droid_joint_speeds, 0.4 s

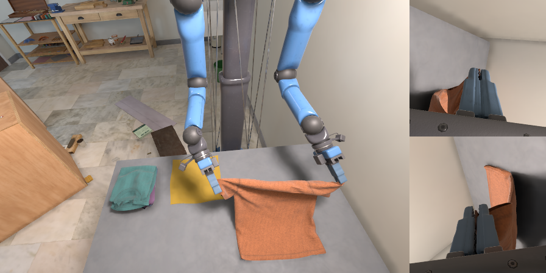R joints 7 -14 104 37 -44 -122, 517 -171 986, 77 34 -55, -58 1 -81, 7. L joints 0 -14 104 -31 -41 -65, 520 289 986, 77 33 -55, 58 -1 81, 3. Torso joints 840. Base. Camera 849 -199 1643, -68 0 -73, 7 100 -6

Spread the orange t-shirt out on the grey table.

[0.07, -0.36, 0.09, 0.25, 0.16, -0.35, 0.94, 0.00, -0.37, 0.10, -0.20, 0.22, 0.25, 0.95, 0.000, 0.000, 0.000, 0.000]
